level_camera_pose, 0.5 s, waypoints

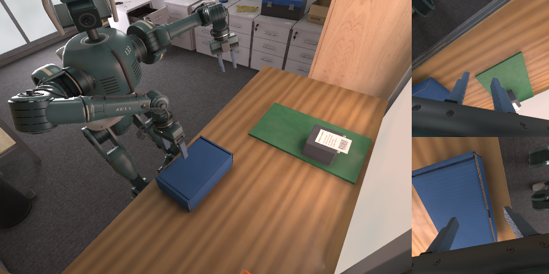R -146 640 527, 14 98 -11, -75 18 63, 85. L 67 524 878, 22 96 -17, 97 -19 17, 40. Base. Camera 1587, -4 74 67, 100 6 0
R463660382514598489425518563085 L517631470522596483597481517040 B500500500

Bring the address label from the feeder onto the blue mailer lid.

L517631470523596482596480518040 B491527459
